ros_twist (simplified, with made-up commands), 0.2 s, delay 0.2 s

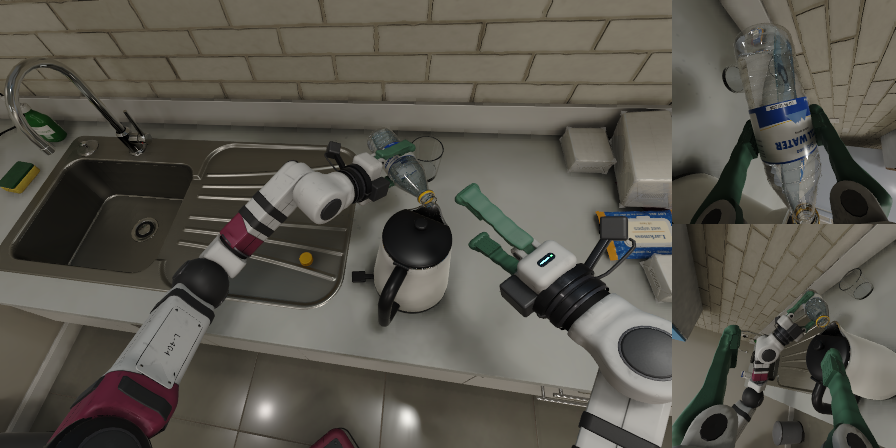R 576 196 336, 11 97 -23, 21 -25 -95, 100. L 648 418 196, 92 9 -38, 37 8 93, 58. Camera 332 88 741, 21 47 -86, 81 -58 -12

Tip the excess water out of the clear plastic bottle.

right_twist: {linear: {x: 0.000, y: 0.000, z: 0.000}, angular: {x: 0.00, y: 0.00, z: 0.00}}
right_gripper: {position: 0.100}
left_twist: {linear: {x: -0.004, y: 0.000, z: 0.002}, angular: {x: 0.00, y: 0.00, z: 0.00}}
left_gripper: {position: 0.056}
